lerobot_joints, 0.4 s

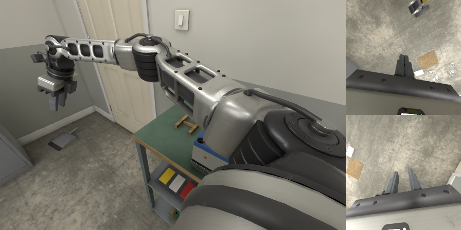R joints 100 23 -103 44 -66 66 -14, 675 -174 172, 33 32 -89, 55 -83 -9, 26. L joints 105 67 -81 124 108 -105 105, 338 260 221, 1 0 -100, -71 70 0, 0. Torso joints 396. Base. Head -54 36. Camera 93 -71 444, 47 -65 -60, -81 -59 0
{"right_j1.pos": 99.7, "right_j2.pos": 23.0, "right_j3.pos": -102.7, "right_j4.pos": 44.2, "right_j5.pos": -65.9, "right_j6.pos": 65.6, "right_j7.pos": -14.4, "right_grip.pos": 24, "left_j1.pos": 105.4, "left_j2.pos": 67.1, "left_j3.pos": -81.5, "left_j4.pos": 123.7, "left_j5.pos": 107.7, "left_j6.pos": -105.0, "left_j7.pos": 104.9, "left_grip.pos": 0, "t1.pos": 396.5, "forward.pos": 0.0, "left.pos": 0.0, "turn_left.pos": 0.0, "pan.pos": -54.0, "tilt.pos": 36.5}

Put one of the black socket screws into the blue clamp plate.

{"right_j1.pos": 99.7, "right_j2.pos": 23.0, "right_j3.pos": -102.7, "right_j4.pos": 44.0, "right_j5.pos": -65.9, "right_j6.pos": 65.6, "right_j7.pos": -14.6, "right_grip.pos": 24, "left_j1.pos": 105.4, "left_j2.pos": 67.0, "left_j3.pos": -81.5, "left_j4.pos": 123.7, "left_j5.pos": 107.7, "left_j6.pos": -105.0, "left_j7.pos": 105.0, "left_grip.pos": 5, "t1.pos": 396.5, "forward.pos": 2.9, "left.pos": 0.0, "turn_left.pos": -1.9, "pan.pos": -54.0, "tilt.pos": 36.5}
